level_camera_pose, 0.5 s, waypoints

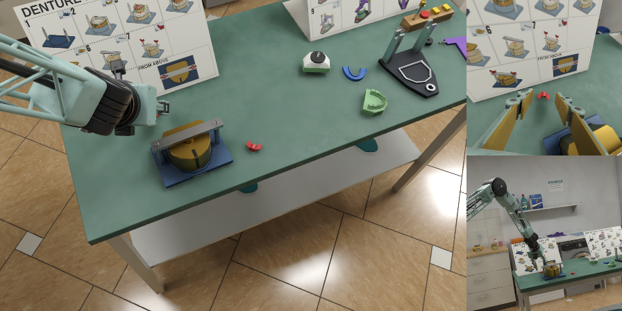R -209 768 569, 1 82 57, 100 0 -3, 62. Camera 832, 1 87 49, 100 -1 0
R448692392501582557600500497062

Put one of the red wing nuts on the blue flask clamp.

R448700394
